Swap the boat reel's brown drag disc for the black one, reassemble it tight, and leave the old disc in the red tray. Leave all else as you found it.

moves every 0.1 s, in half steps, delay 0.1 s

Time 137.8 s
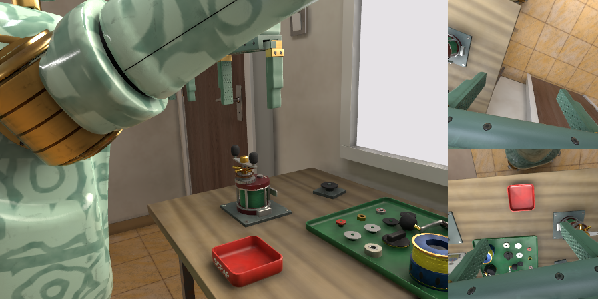C514 R510517387499600499442500582110e534472319 L467521493500600500442500582110e399486503

hold
B501504498
B503513494
L498500501 B507526489
B511539484
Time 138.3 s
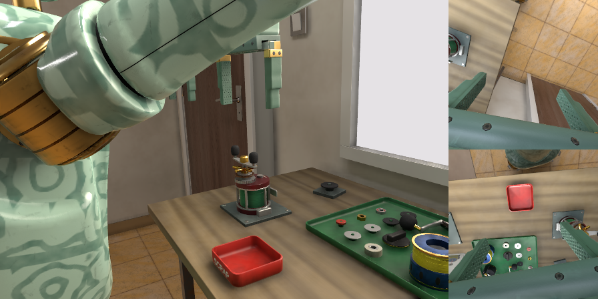C514 R509517388499600500443500582110e532472320 L468520495500600500443500582110e399486505

R498498505 B514550479
B515557475
B516561474
B517561474
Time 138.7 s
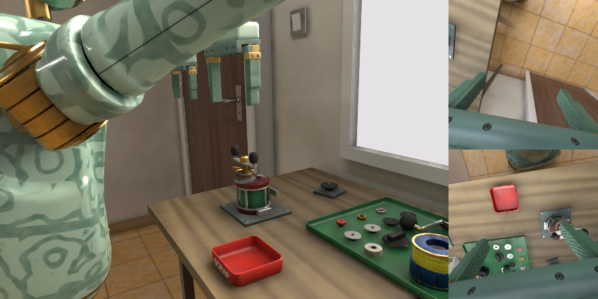C514 R503517404499600499449500586110e523472332 L468521513500600500448500586110e401486524

B517559475
R500500500 B515554477
B512546480
B509534485
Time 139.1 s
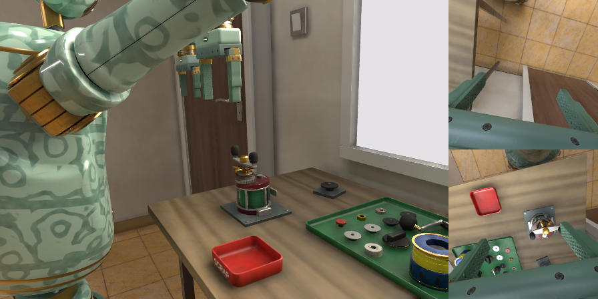C514 R498517421499600499455500589110e512472349 L470521532500600500455500589110e404486549

B506522490
hold
hold
hold
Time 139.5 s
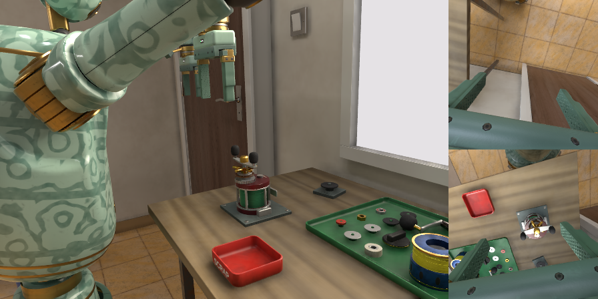C514 R496517426499600499457500590110e508472355 L472521538500600500457500590110e406486559

hold
hold
R508514509500502500460
R520534520500506500460
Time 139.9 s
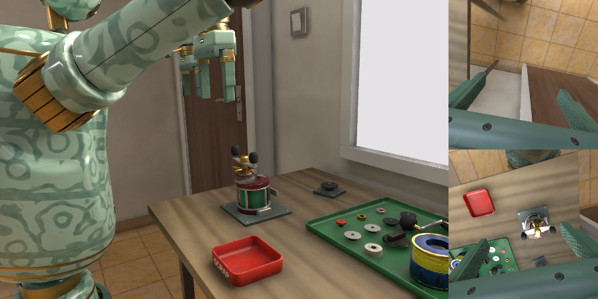C514 R496517426499600500457500590109e508472355 L471521538500600500457500590110e406486559

R533560536502510499460
R544578551501514497461
R548588555500516500500
R547588552500514500500
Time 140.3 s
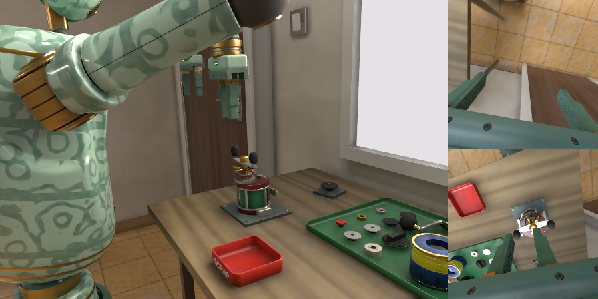C514 R504530434500600499464500593030e512477361 L472521538500600500457500590110e406486559

R532572534502510499500
R516552517
R504526505
hold
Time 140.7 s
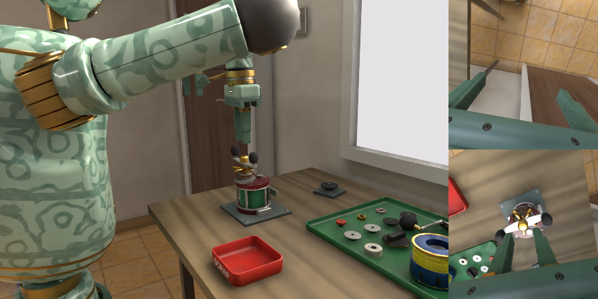C514 R510544441499600500470500595030e515485368 L472521538500600500457500590110e406486559

hold
R497500499
R497502499
R499510498
R499518498
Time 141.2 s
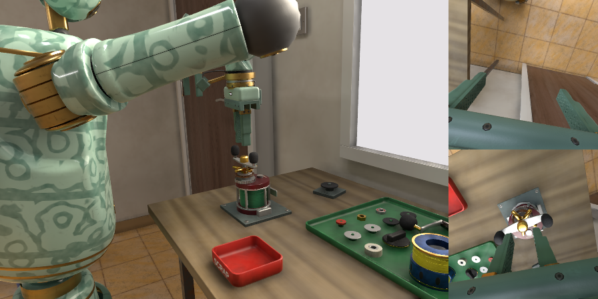C514 R509545441500600500470500595030e516486368 L472521538500600500457500590110e406486559

R499532498
R499540498
R499540498
R500530500
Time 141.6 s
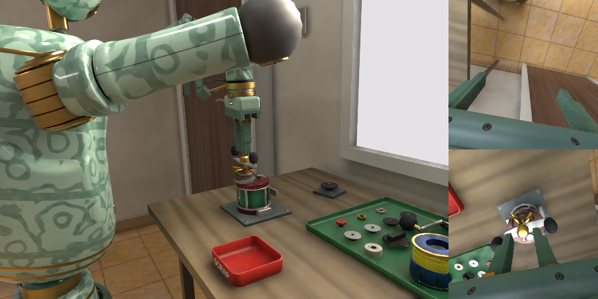C514 R509551440500600500470500595030e516489368 L472521538500600500457500590110e406486559

hold
R497504497500502500493
R484500489
R470500482
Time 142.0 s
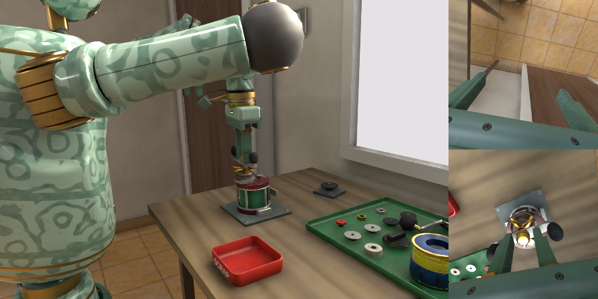C514 R509555440499600500470500595023e517492368 L472521538500600500457500590110e406486559

R473498494
R490498511
R528498525
R559498524
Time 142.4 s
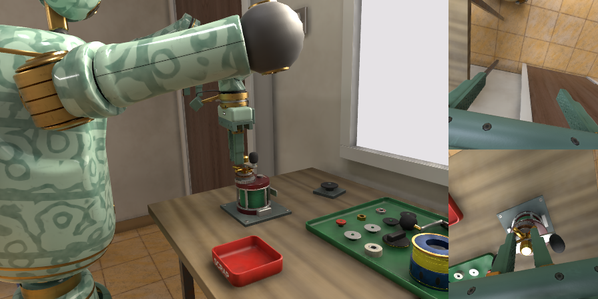C514 R505555439500600500471500596023e517492368 L471521538500600500457500590110e406486559

R554498509
R520500491
R472498477
R439498475
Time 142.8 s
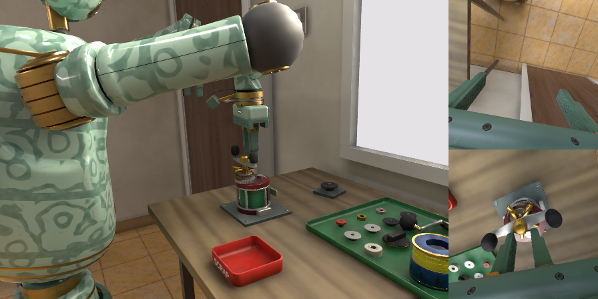C514 R514555441499600500471500596023e517492369 L472521538500600500457500590110e406486559

R445498489
R477500508
R528500523
R559500524
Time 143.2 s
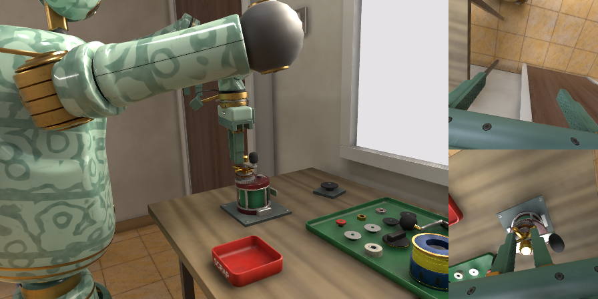C514 R505555439500600500471500596023e517492368 L471521537500600500457500590110e406486559

R554496509
R520498491
R472498477
R439498476
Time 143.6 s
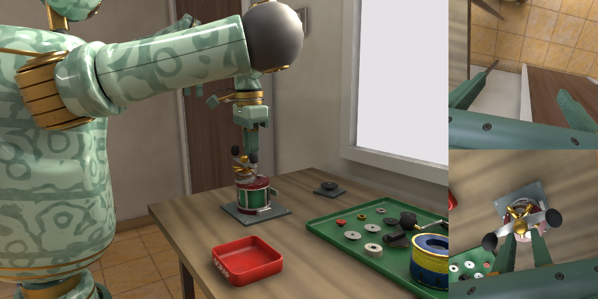C514 R514555441499600500471500596023e517491369 L472521538500600500457500590110e406486559

R445498489
R477500508
R528500523
R561500524
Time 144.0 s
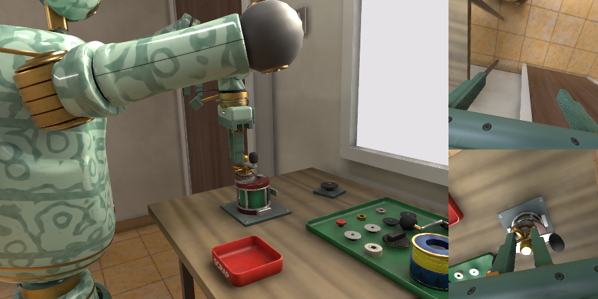C514 R505555439500600500471500596023e517491368 L471521537500600500457500590110e406486559

R554498509
R520498491
R471498478
R439498475
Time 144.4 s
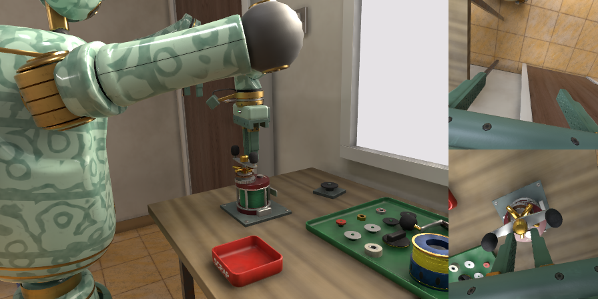C514 R514555441499600500471500596023e517491369 L472521538500600500457500590110e406486559

R445498489
R477498508
R525500522
R559500524
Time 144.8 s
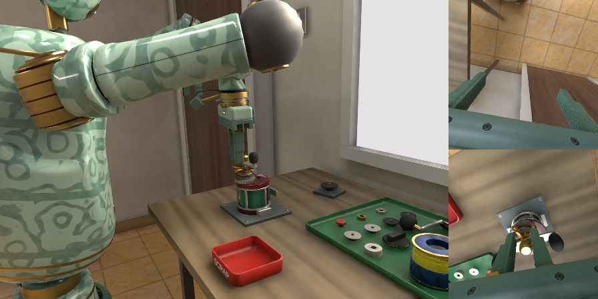C514 R505555439500600500471500596023e517491368 L471521537500600500457500590110e406486559

R554498509
R523498492
R472498477
R439498475
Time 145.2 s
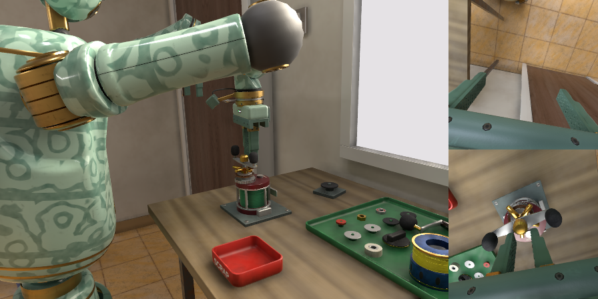C514 R514555441499600500471500596023e517491369 L472521538500600500457500590110e406486559

R443500490
R477500508
R528500523
R561498524
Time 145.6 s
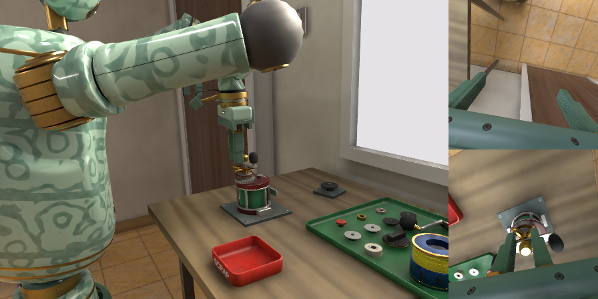C514 R505555439500600500471500596023e517491368 L471521537500600500457500590110e406486559

R554498509
R520498491
R472498477
R439498476
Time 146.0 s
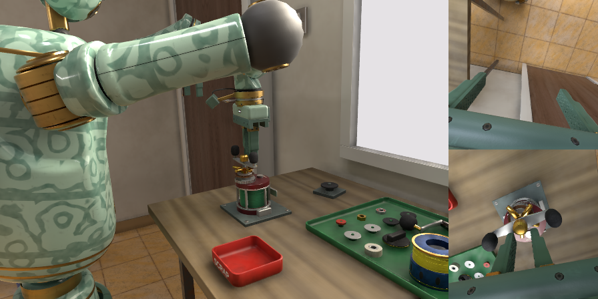C514 R514555441499600500471500596023e517491369 L472521538500600500457500590110e406486559

R443500490
R477500508
R527500521
R560498522
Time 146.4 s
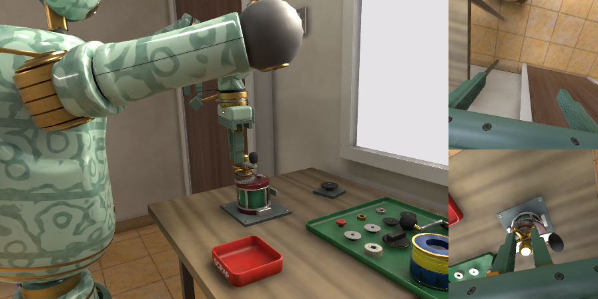C514 R505555439500600500471500596023e517491368 L471521537500600500457500590110e406486559

R554498509502498499500
R521498493
R472498477
R439498475
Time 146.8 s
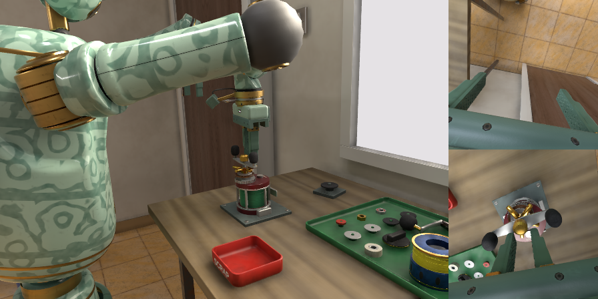C514 R514555441499600500470500595023e517491369 L472521538500600500457500590110e406486559

R445500489
R472500506
R490500511
R496500506
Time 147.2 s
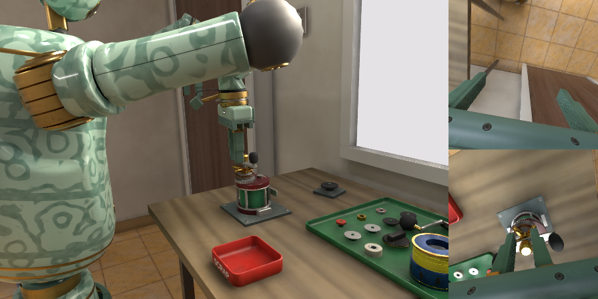C514 R505555439500600500470500595023e517491368 L471521537500600500457500590110e406486559

hold
hold
hold
hold
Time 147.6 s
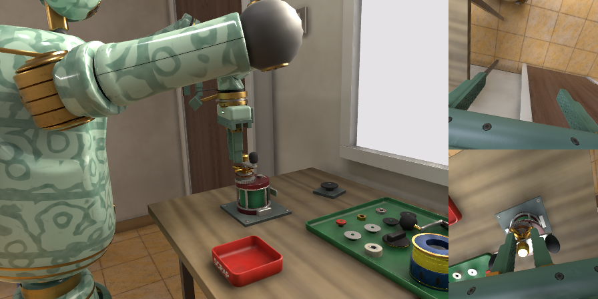C514 R504555440500600500470500595023e517491369 L472521538500600500457500590110e406486559

R535498511
R564498518
R559498511
R521498493
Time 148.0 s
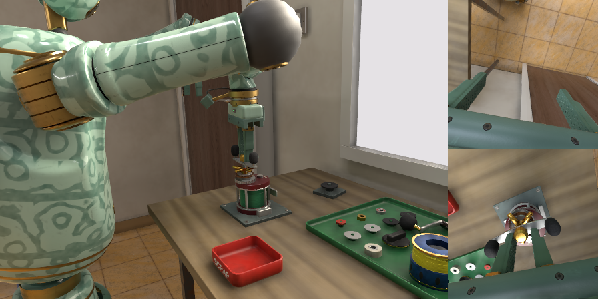C514 R513555442499600500470500596023e517490370 L471521537500600500457500590110e406486559

R472498477
R439498475
R445500489
R478500510
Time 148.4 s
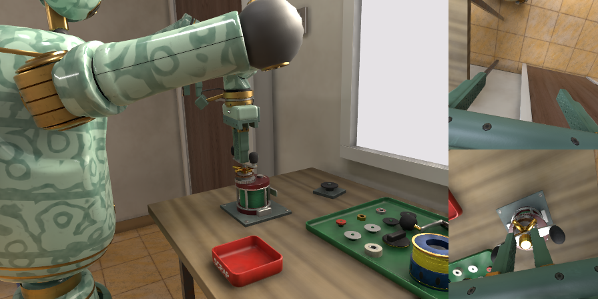C514 R506555439500600500470500595023e516490367 L471521538500600500457500590110e406486559

R526500524
R558498523
R553498507
R520498491
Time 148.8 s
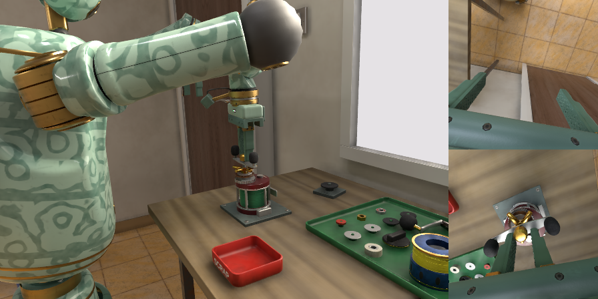C514 R513555442499600500470500596023e517490370 L472521537500600500457500590110e406486559

R472498477
R439498475e499508483
R446500491
R476500506
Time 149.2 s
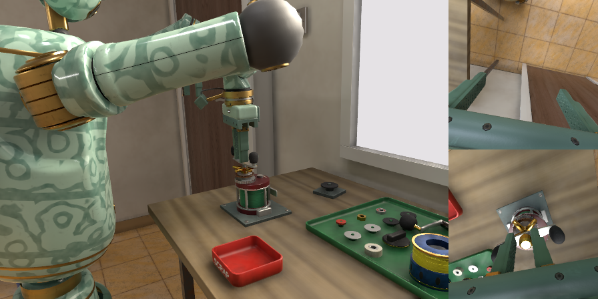C514 R506554438500600500470500595023e517491367 L471521538500600500457500590110e406486559

R512500512
R531500506
R525498502
hold
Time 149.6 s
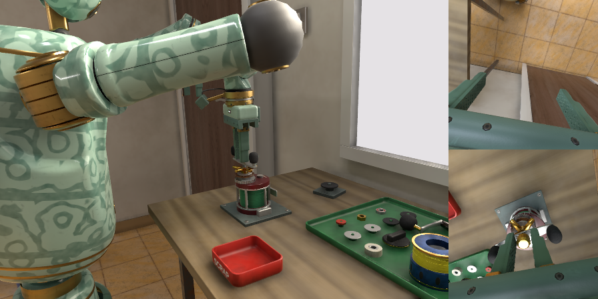C514 R509555440499600500470500596023e517491368 L472521538500600500457500590110e406486559

R500498500
R500500500499500498477
R499500498
hold
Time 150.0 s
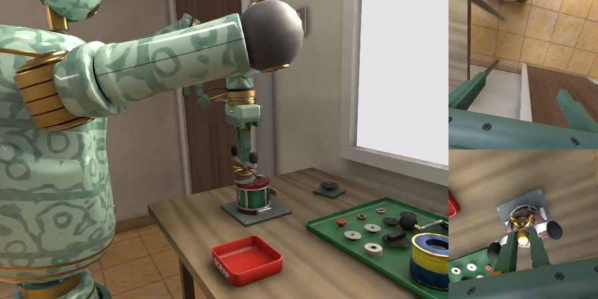C514 R510554440500600500470500595019e517491368 L472521538500600500457500590110e406486559

hold
hold
R500498500
R500494500
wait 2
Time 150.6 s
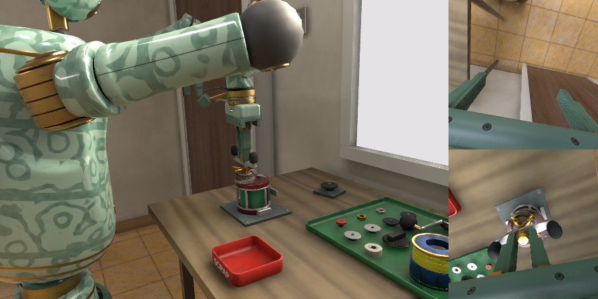C514 R510554440500600500470500595019e517491369 L472521538500600500457500590110e406486559

hold
hold
hold
R497498499
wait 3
R499478498 L505502482500508500460
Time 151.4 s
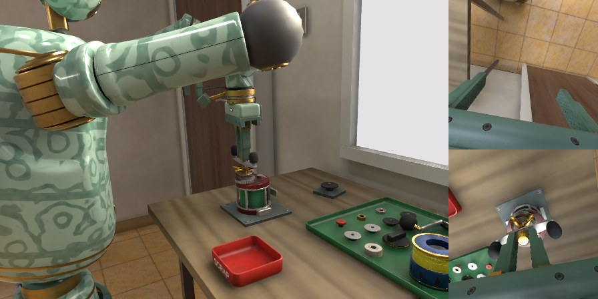C514 R509554440500600500470500595019e517491369 L472521538500600500457500590110e406486559

R499458498 L514506461500516500460
R498450496 L523512438500528500460
R502458490 L530516419500536500460
R517472464 L533516411499540498460
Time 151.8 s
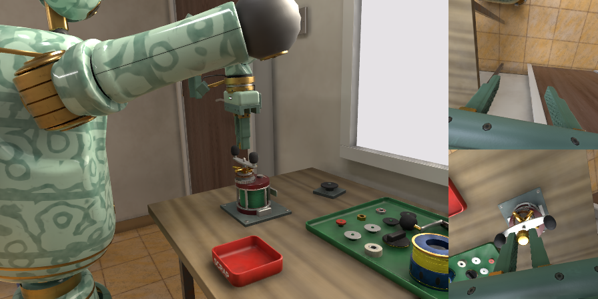C514 R509546440500600500470500595019e516487368 L475523529500600500470500596070e411486557

R531484436 L534518409499540498500
R540494412 L532516409500540500500
R546500401 L532516409500540500500e570516465
R549512398 L532516409499540498500e570520461
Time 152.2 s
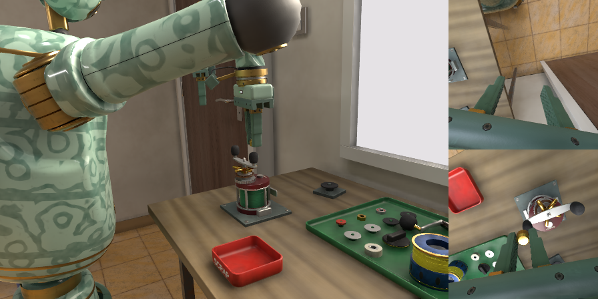C514 R516543426500600500470500595019e513485356 L482526510499600501499499600042e424487552

R546528401 L533518411497540499500e567520458
R538552413 L531518412500540500500e566518451
R533576431 L533518411500540500500e567520444
R522596455 L533518411499538498500e562522442
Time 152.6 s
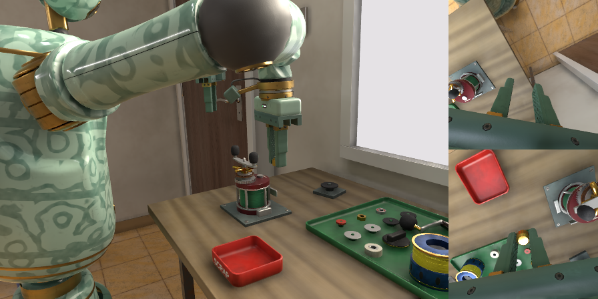C514 R526551407500600500470500595019e507490338 L489530492499600500528500596030e439491543

R513606475 L532518414497538499500e557524440
R504608489 L530516415499540498500e554524435
R501606497 L531516412500540500500e553524427
R500588500 L531518412500540500500e551526421
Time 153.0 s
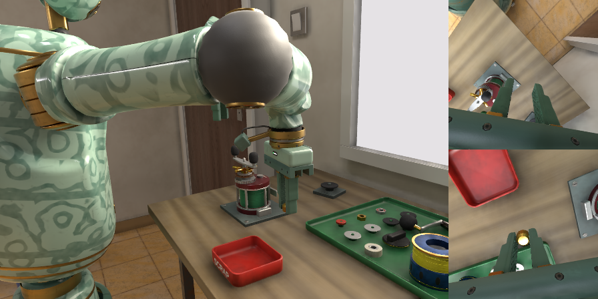C514 R528574402500600499470501595019e506499335 L497534473500600500555500584030e451495530

R500566500 L532518414499538498500e542528422
R498548501 L531518412499538498500e538528418
R497534503 L529518413499540498500e532528414
R498518501 L530520415499540498500e527530412
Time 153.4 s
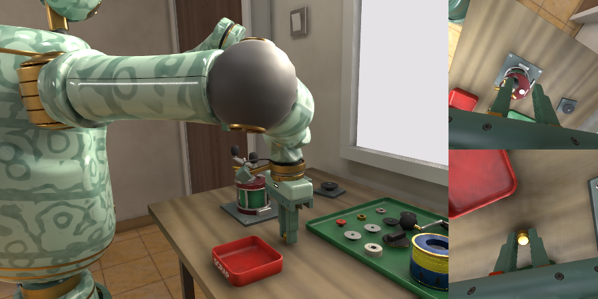C514 R528587402500600500470500595019e508506337 L504538455499600500576500565030e461501512

R500504500 L528524424499536498500e521530414
L520532445499524498500e511534441
L510536474499512498500
L504524494
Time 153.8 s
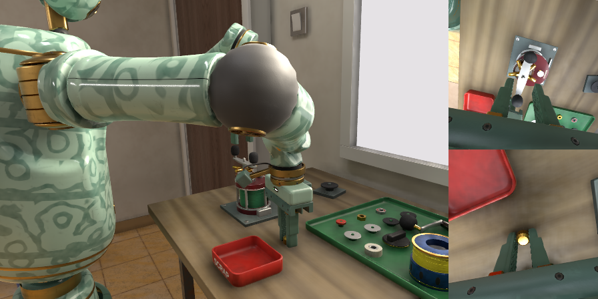C514 R528589402500600500470500595019e508507337 L509544441499600500588501547030e465507496

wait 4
R500500500
hold
hold
hold
